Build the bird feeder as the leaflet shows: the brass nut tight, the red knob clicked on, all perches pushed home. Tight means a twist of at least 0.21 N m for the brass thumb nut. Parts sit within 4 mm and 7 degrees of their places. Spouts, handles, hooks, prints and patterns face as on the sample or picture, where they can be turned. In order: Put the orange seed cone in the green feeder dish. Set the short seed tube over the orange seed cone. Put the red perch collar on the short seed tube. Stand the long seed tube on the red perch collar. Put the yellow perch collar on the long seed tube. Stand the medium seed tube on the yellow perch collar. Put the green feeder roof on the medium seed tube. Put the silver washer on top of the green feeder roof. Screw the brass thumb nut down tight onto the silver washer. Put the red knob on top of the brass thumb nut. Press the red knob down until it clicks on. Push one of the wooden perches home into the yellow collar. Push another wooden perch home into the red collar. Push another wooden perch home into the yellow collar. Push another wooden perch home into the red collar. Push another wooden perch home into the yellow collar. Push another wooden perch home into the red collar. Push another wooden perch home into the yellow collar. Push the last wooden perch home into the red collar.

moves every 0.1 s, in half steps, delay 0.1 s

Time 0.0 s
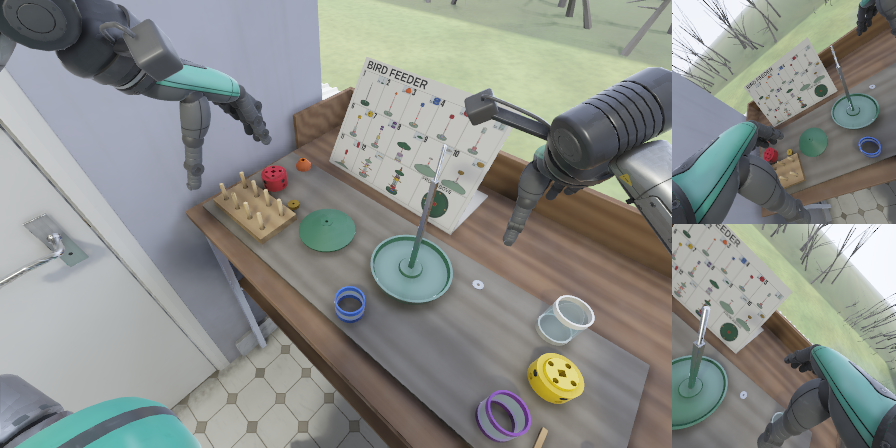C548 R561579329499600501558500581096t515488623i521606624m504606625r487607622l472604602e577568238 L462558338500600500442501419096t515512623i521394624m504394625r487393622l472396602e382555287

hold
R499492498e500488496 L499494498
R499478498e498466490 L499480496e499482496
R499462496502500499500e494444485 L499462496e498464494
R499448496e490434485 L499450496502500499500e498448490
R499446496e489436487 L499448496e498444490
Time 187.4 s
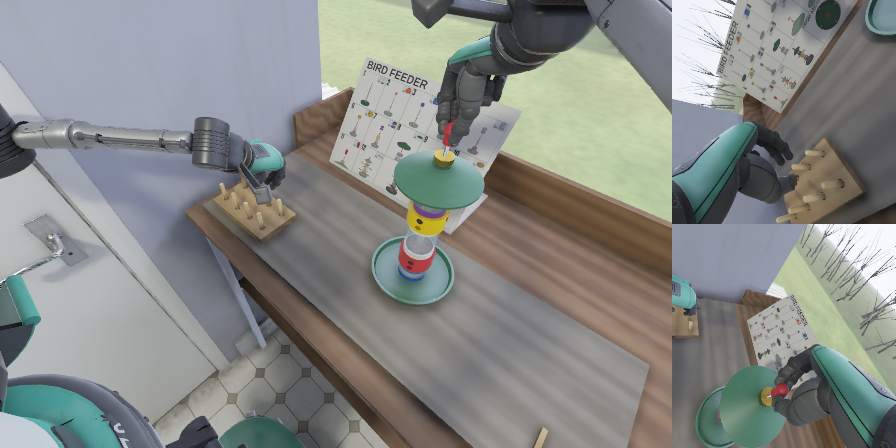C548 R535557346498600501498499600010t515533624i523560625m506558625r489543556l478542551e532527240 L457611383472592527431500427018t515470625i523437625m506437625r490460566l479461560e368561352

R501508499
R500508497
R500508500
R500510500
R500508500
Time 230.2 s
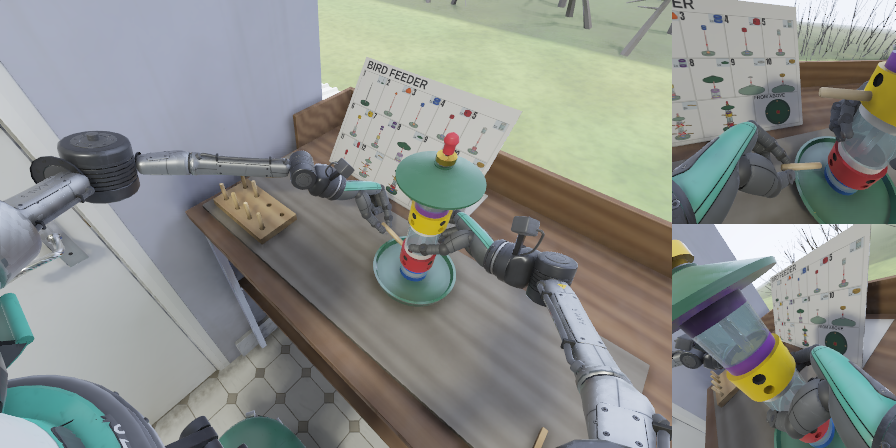C548 R533613348410539520522500598042t515515624i525570625m507574624r489544555l478542551e538567245 L522629370546577456430500429000t515463625i516443626m506456566r490459559l479460554e401576356

hold
hold
R500500500 L501500501497502497500
L501500504493506495500
R500502497t503545485i497480493m498480492 L501502504488510492500
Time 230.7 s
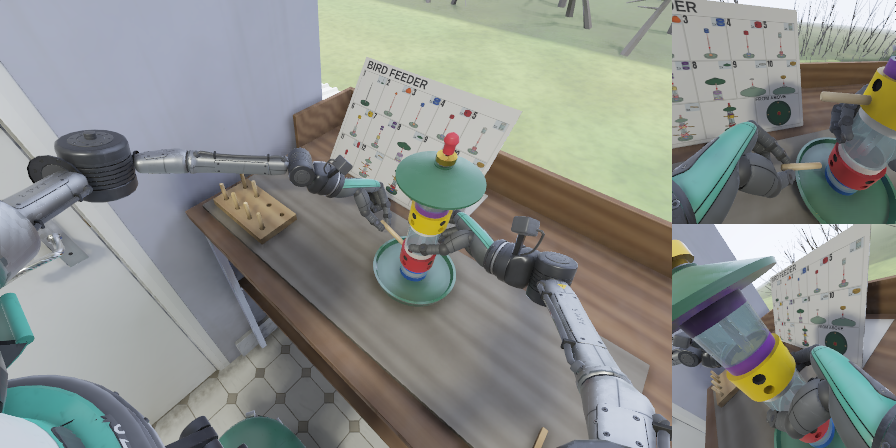C548 R533613348410539520522500598042t515515624i525570625m507574624r489544555l478542551e538566245 L521628370546577455430501429000t515463625i516443626m506456566r490459559l479460554e401576356

R502502496501500501500t502538490i497484495m498484494l500500499 L503502506482514489500
R502502496t502539489i497483495m499482494 L504502507479518486500
R502502496t503544486i497480493m499480492 L503500506479518486500
Rt503548483i497477492m499478491l501500500 L501500504484514488500
L501500501490508492500
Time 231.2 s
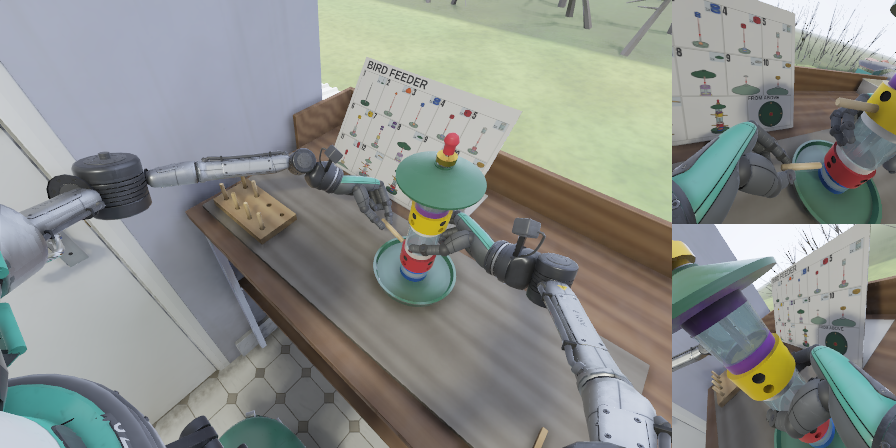C548 R534613348410538520522499598042t515516624i524571625m506575624r489544555l477542550e539567244 L522628371546564438421497439000t515463625i516443626m506456566r490459559l479460554e404585353

L500500500496504496500
Rt503547483
L501500499
hold
hold
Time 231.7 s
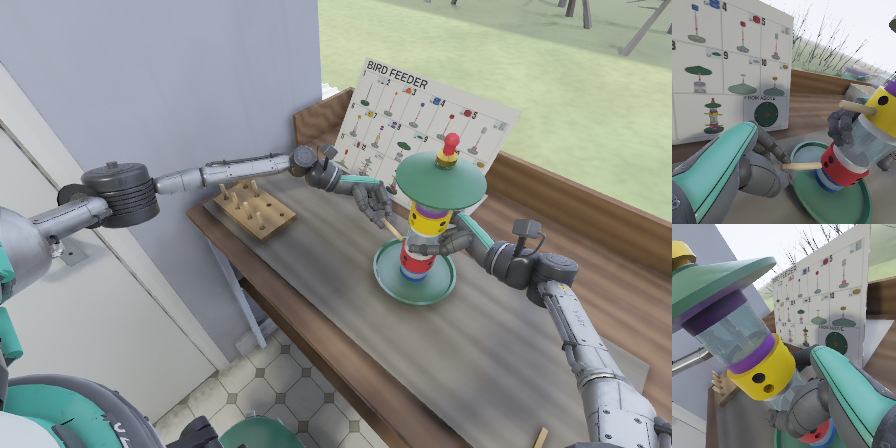C548 R534613348410538520522499598042t515516624i523571625m506575624r489544555l478542550e539567244 L522628371546559433418498442000t515463625i516443626m506456566r490459559l479460554e406588351

hold
L503500497
L504500496t502494498r499499500l500499500
L508500490500500503500e507492502
L509502489e507490502
L509500489500502500500
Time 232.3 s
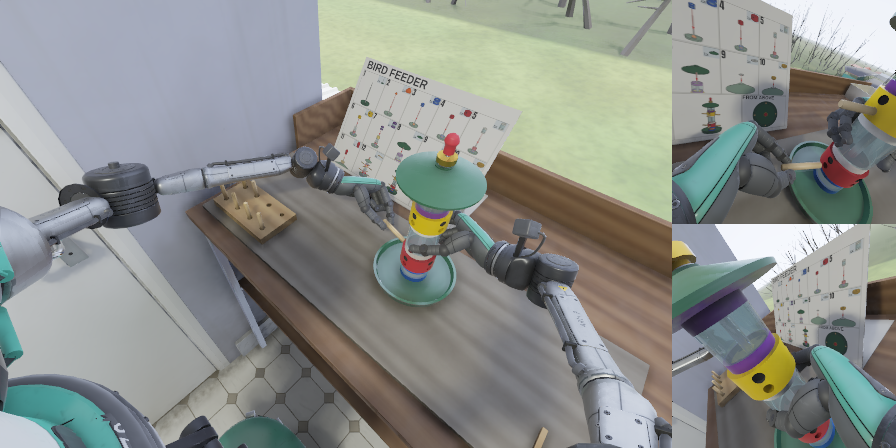C548 R534613347410538521522499598042t515516624i523571625m506575624r489544555l478542550e539567244 L523628370545559433418497442000t515463624i516443626m506456566r490459559l479459554e407588351

L506502489
L505500487
Rt502547483i498477492 L506500489
L506500489i501507497
Lt502493498i501508497m500500499r500499499l500500499
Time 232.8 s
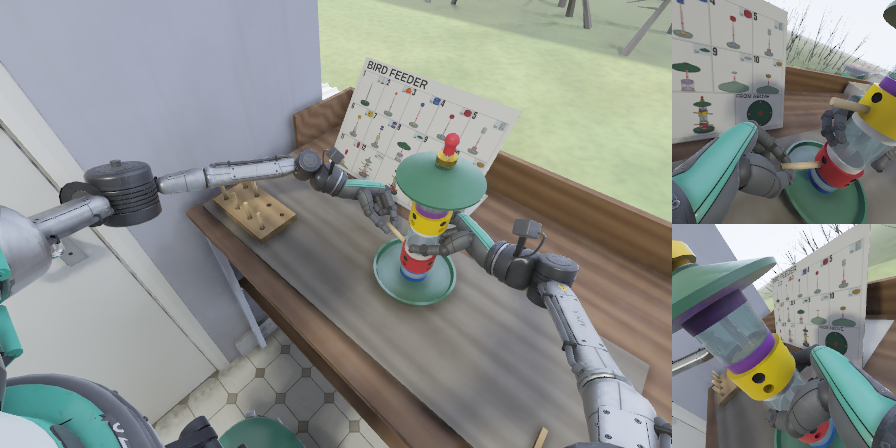C548 R534613347410538521522499598042t515516624i524571625m506575624r489544555l478542550e539567244 L524629368545559433418497443000t515463624i516443626m506456566r490458559l478459554e408587351

L503498494t499496499i500504499r500499498
L501498499i500501500
Lt499500501i500500501m500500509r500502508l501502507
Lt499499501i500501501l501502507
Lt500498501i500502501
